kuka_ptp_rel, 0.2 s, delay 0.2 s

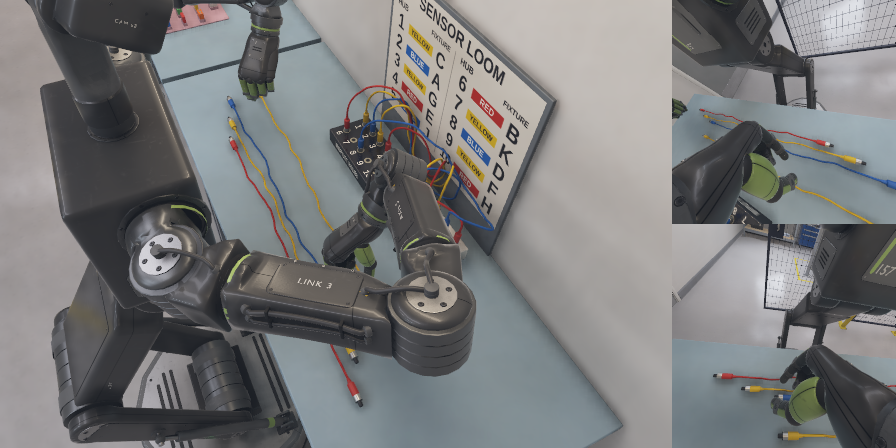R joints 104 45 -111 117 -57 94 96, 290 -222 132, 1 -39 -92, -93 34 -15, 12, tips 15 28 125, 15 66 125, 6 43 74, -10 40 66, -21 39 59. L joints 79 74 -71 118 116 -102 -83, 306 315 165, 9 23 -97, 67 71 23, 11, tips 15 -28 124, 15 -65 125, 7 -43 74, -10 -40 66, -21 -39 60. Torso joints 436. Base. Camera 76 -614 896, 26 55 -79, 91 -42 0

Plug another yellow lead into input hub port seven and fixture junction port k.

R: PTP_REL {A1 -1.58, A2 -2.89, A3 -1.62, A4 -0.64, A5 -1.00, A6 1.91, A7 -0.55}
R: GRIP(11.8)
L: PTP_REL {A1 -1.61, A2 -1.54, A3 -2.15, A4 -0.39, A5 -2.12, A6 -4.72, A7 -3.03}
L: GRIP(10.7)
